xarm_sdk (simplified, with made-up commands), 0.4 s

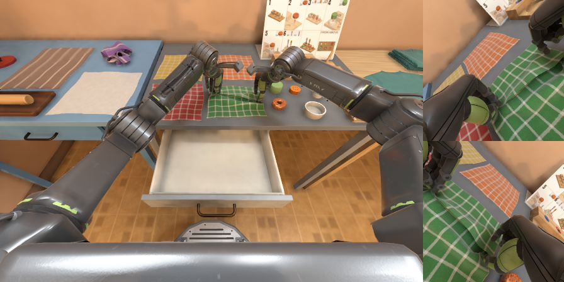R 646 -201 873, 0 0 -100, 99 11 0, 17, tips 15 24 124, 15 69 125, 6 44 75, -10 40 66, -22 39 59. L 661 -26 883, 1 -1 -100, -97 26 -1, 0, tips 15 -48 120, 22 -50 126, 4 -46 125, -13 -47 122, -28 -49 109. Base. Head 0 54. Camera 97 -2 1305, 58 0 -82, 0 -100 0
right.set_servo_cartesian([646.5, -200.9, 872.9, -179.8, -0.2, 96.1])
right.set_gripper_position(153)
right.move_thumb(15.2, 24.0, 124.3)
right.move_index(14.8, 69.2, 125.4)
right.move_middle(6.2, 43.5, 74.7)
right.move_ring(-9.7, 40.1, 66.3)
right.move_little(-21.5, 39.4, 59.3)
left.set_servo_cartesian([661.4, -26.1, 883.0, -179.3, -0.6, -104.9])
left.set_gripper_position(0)
left.move_thumb(15.2, -47.8, 120.0)
left.move_index(22.3, -50.4, 125.5)
left.move_middle(3.6, -46.1, 125.0)
left.move_ring(-12.6, -47.1, 121.6)
left.move_little(-27.6, -49.0, 109.4)
base.move(0.0, 0.0, 0.0)
head.move(-0.1, 54.5)

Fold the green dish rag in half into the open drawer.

right.set_servo_cartesian([646.1, -201.6, 865.6, -179.8, -0.2, 96.1])
right.set_gripper_position(152)
right.move_thumb(15.0, 24.3, 124.3)
right.move_index(14.5, 69.5, 125.4)
right.move_middle(6.8, 43.5, 74.3)
right.move_ring(-9.8, 40.4, 66.7)
right.move_little(-21.4, 39.4, 59.1)
left.set_servo_cartesian([661.5, -26.1, 882.9, -179.3, -0.6, -104.9])
left.move_thumb(20.9, -77.0, 101.3)
left.move_index(18.0, -25.4, 112.0)
left.move_middle(5.4, -34.9, 118.1)
left.move_ring(-12.6, -47.0, 121.6)
left.move_little(-27.7, -49.0, 109.4)
head.move(0.0, 54.4)
